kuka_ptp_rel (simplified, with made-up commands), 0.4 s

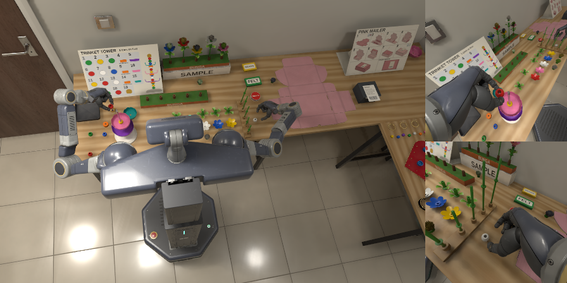R joints 76 57 -59 34 92 -81 -61, 426 -530 58, -11 41 -91, 97 26 0, 25, tips 15 19 124, 15 75 125, 6 43 74, -10 40 66, -21 39 60. L joints 70 63 -53 96 94 -94 -3, 439 272 314, -21 -37 -91, -87 50 0, 10, tips 16 -28 125, 16 -61 126, 7 -44 68, -10 -41 60, -22 -40 55. Torso joints 591. Base. Camera -390 35 1685, 38 -15 -91, -17 -98 8

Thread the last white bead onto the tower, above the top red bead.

R: PTP_REL {A1 -0.24, A2 -3.41, A3 0.03, A4 -0.38, A5 -1.26, A6 2.53, A7 -2.05}
R: GRIP(25.2)
L: PTP_REL {A1 -0.04, A2 -1.46, A3 -0.65, A4 3.91, A5 -1.06, A6 0.69, A7 3.04}
L: GRIP(0.0)
